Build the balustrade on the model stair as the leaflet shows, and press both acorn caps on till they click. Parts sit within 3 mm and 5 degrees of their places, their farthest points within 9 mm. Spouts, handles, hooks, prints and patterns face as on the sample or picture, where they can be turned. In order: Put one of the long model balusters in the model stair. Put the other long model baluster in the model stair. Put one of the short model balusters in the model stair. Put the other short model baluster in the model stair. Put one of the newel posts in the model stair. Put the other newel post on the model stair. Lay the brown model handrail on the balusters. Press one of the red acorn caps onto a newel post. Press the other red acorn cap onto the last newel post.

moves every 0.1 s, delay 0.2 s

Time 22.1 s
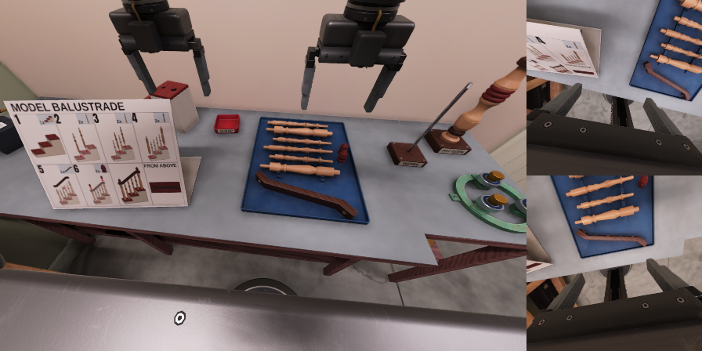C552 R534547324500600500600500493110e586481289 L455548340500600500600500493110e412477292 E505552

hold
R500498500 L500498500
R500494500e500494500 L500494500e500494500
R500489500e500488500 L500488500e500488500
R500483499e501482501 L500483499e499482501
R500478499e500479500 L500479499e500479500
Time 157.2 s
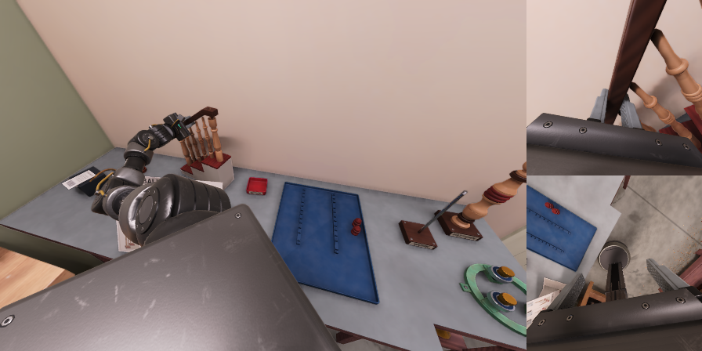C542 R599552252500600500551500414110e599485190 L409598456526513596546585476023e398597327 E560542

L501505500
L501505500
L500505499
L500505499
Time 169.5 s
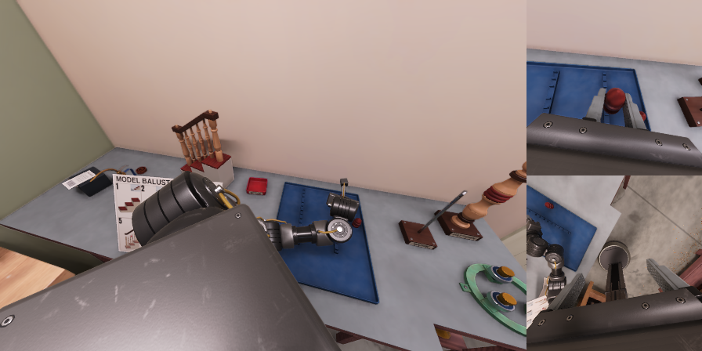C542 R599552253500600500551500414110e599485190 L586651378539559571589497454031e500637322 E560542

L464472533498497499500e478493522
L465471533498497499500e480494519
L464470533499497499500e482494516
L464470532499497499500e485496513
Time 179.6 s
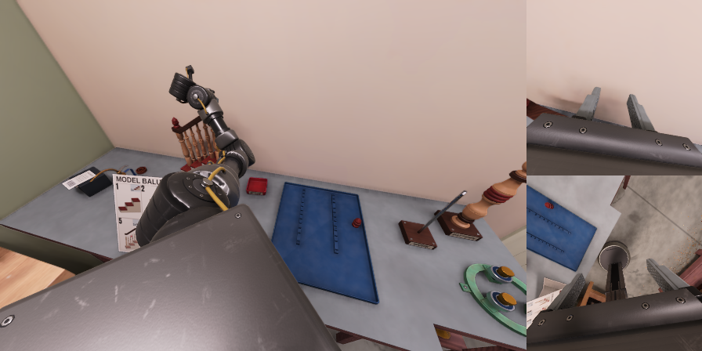C542 R599552253500600500550500414110e599485190 L441574456517549585598498481049e476593372 E560542

L554512477499507501500
L553517475498507501500e514530480
L550520474498506502500
L548523473497506502500
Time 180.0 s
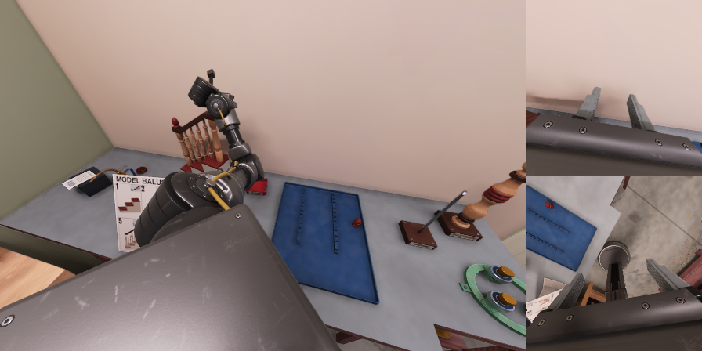C542 R599552253500600500551500414110e599485190 L466578446526551582595500470049e487606363 E560542

L546525472497505502500
L546526471497505502500
L545526470497505502500
L543527470497505502500
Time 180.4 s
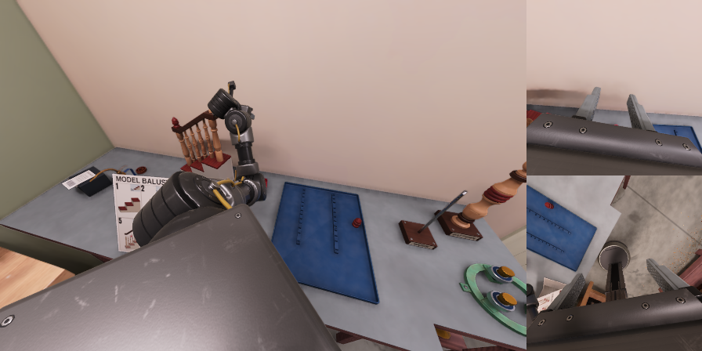C542 R599552252500600500550500414110e599485190 L483586437529554579593501464049e489615356 E560542

L543527470497505502500
L543528470497505502500
L543528470497505502500
L542527470497505502500
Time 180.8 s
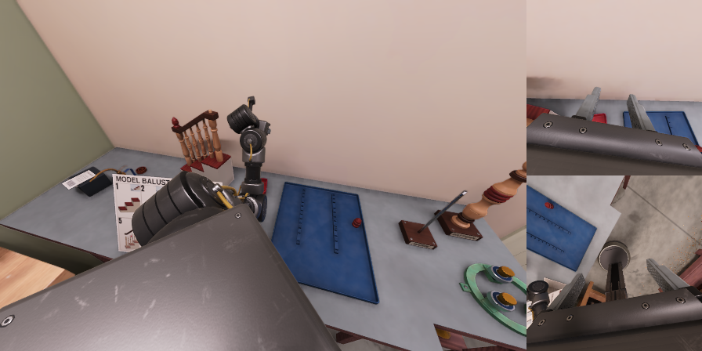C542 R599552253500600500550500414110e599485190 L501597425532558575591503458049e489627344 E560542

L543527470497505502500e491516478
L543527471497505502500e491514480
L544528471497506502500e493512481
L543528472497506501500
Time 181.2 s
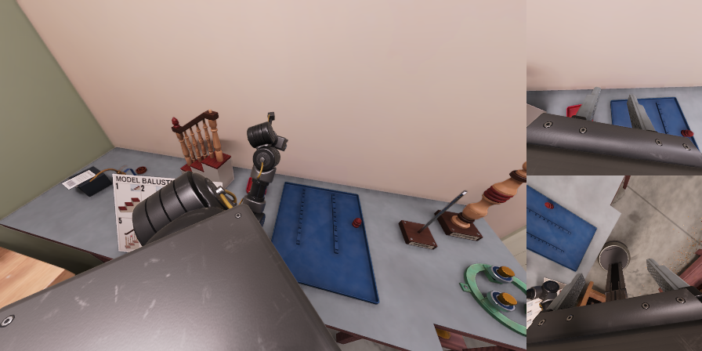C542 R599552253500600500551500414110e599485190 L519608412535562570588504453049e486635333 E560542

L544530472497506501500
L543529473497506501500
L544529472497506501500
L543530473497506501500
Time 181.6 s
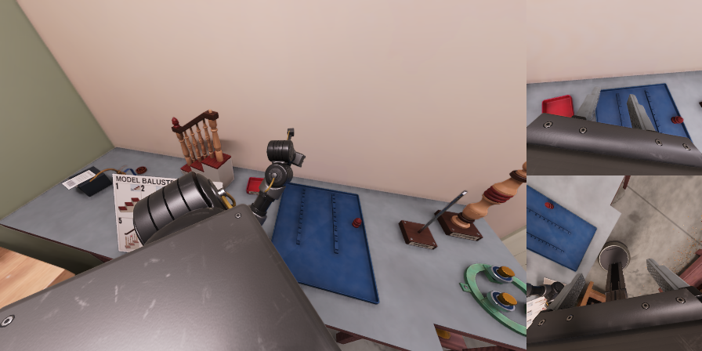C542 R599552253500600500550500414110e599485190 L537620401539566565584504446049e483639326 E560542

L542530474498506501500
L543531474498506500500
L543530474498506500500
L544531474498506500500
